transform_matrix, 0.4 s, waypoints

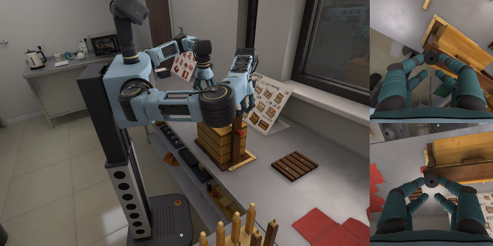R 478 -127 303, 0 0 -100, -23 97 0, 23, tips 18 -18 131, 19 21 131, -19 14 130, -19 -14 130. L 364 88 302, 0 0 -100, 76 -65 0, 23, tips 19 19 131, 19 -19 132, -19 -15 130, -19 17 130. Base. Camera 183 -857 753, 6 84 -54, 99 -12 -9
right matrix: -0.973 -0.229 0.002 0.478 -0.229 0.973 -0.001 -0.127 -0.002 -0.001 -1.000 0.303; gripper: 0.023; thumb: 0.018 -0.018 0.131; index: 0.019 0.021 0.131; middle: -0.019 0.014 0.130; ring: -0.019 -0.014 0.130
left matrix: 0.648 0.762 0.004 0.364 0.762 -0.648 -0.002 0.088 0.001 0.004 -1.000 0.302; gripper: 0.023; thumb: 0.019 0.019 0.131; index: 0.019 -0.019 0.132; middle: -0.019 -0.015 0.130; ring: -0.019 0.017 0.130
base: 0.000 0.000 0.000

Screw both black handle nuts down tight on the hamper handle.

right matrix: -0.586 0.810 0.000 0.471 0.810 0.586 -0.003 -0.146 -0.002 -0.002 -1.000 0.303; gripper: 0.008; thumb: 0.019 -0.013 0.130; index: 0.019 0.012 0.129; middle: -0.019 0.010 0.129; ring: -0.019 -0.010 0.129
left matrix: 0.954 -0.300 0.001 0.358 -0.300 -0.954 0.001 0.106 0.001 -0.001 -1.000 0.302; gripper: 0.007; thumb: 0.019 0.012 0.129; index: 0.019 -0.008 0.127; middle: -0.019 -0.008 0.128; ring: -0.019 0.010 0.128
